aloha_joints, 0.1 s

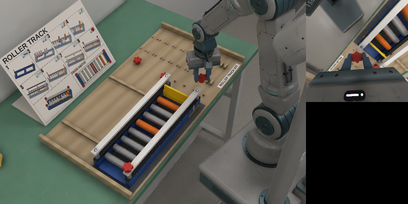R joints 1 9 -6 135 1 36 -156, 394 -41 974, 1 0 -100, 54 84 0, 31. Torso joints 538. Base. Camera -303 790 2088, 50 -42 -76, -68 -73 -4
[0.016, 0.161, -0.111, 2.348, 0.025, 0.627, -2.717, 0.29, 0.538, 0.000, 0.000, 0.000]

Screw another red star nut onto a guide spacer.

[0.010, 0.124, -0.056, 2.332, 0.010, 0.690, -2.892, 0.01, 0.538, 0.000, 0.000, 0.000]
